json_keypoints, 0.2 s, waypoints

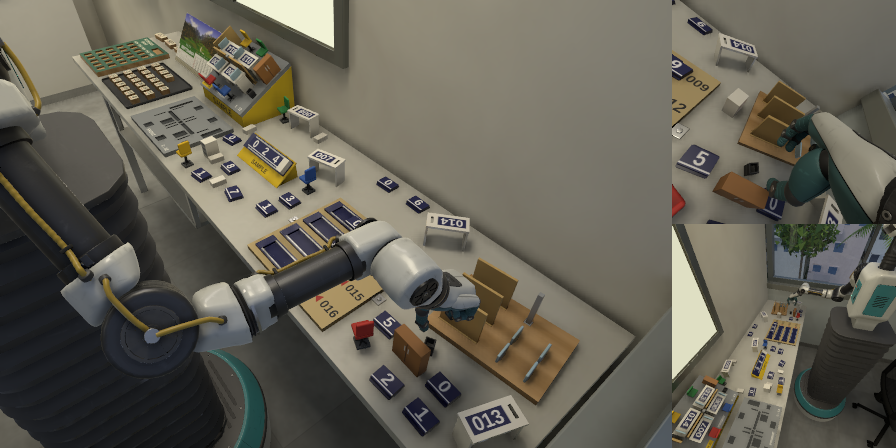R 473 -498 122, 1 0 -100, 100 -5 1, 46, tips 15 16 124, 24 77 125, 6 77 125, -10 40 66, -21 39 59. Base. Camera 66 -755 754, 44 59 -68, 79 -61 -1
{"arm": {"points": [471.4, -497.7, 242.1, 440.0, -496.2, 121.7, 505.6, -499.4, 122.5], "thumb": [14.8, 16.1, 124.1], "index": [24.0, 76.6, 125.4], "middle": [6.5, 77.0, 125.4], "ring": [-10.2, 39.9, 65.8], "little": [-21.4, 39.0, 59.2]}, "base": [0.0, 0.0, 0.000]}

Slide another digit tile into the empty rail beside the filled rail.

{"arm": {"points": [448.3, -541.5, 223.2, 420.1, -541.0, 102.1, 485.5, -540.8, 104.5], "thumb": [14.7, 15.7, 124.0], "index": [24.1, 76.5, 125.4], "middle": [6.5, 77.1, 125.4], "ring": [-10.3, 40.8, 65.7], "little": [-21.3, 38.8, 58.4]}, "base": [0.0, -0.6, 0.000]}
